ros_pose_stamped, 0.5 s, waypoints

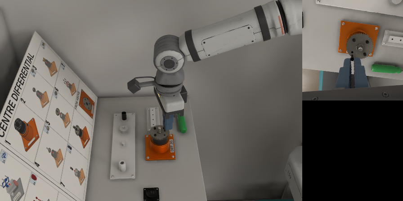R 560 -24 107, 0 0 -100, 25 -97 1, 5. Base. Camera 595 675 794, 1 -76 -65, -100 0 -2
pose: {position: {x: 0.5604, y: -0.0241, z: 0.1067}, orientation: {x: 0.992, y: 0.128, z: 0.002, w: 0.003}}
gripper: {position: 0.0048}
base: {forward: 0.0000, left: 0.0000, turn_left: 0.000}

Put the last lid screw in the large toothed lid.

pose: {position: {x: 0.5607, y: -0.0239, z: 0.0970}, orientation: {x: 0.992, y: 0.127, z: 0.002, w: 0.002}}
gripper: {position: 0.0000}
base: {forward: -0.0003, left: 0.0000, turn_left: 0.000}
